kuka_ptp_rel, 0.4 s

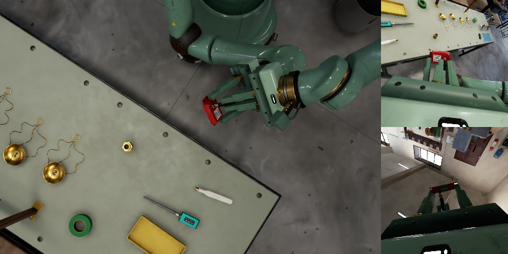R joints 44 3 -48 105 -39 -142 77, 508 -211 215, 37 -89 26, 87 24 -42, 49. L joints 105 2 -74 76 -92 69 -17, 508 -193 253, -8 -77 -63, -91 -19 35, 7. Torso joints 215. Camera 579 -298 942, -6 2 -100, 21 98 1

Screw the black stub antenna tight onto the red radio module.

R: GRIP(39.2)
L: PTP_REL {A1 0.03, A2 0.24, A3 -0.33, A4 0.30, A5 0.53, A6 -0.81, A7 -48.13}
L: GRIP(0.0)
